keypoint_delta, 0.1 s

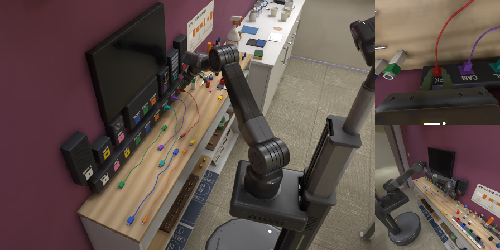R -21 1028 1466, -39 90 19, -42 0 -91, 21. Base. Camera 1113, 0 67 74, 100 0 0

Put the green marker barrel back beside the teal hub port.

R519462485500499500500499500
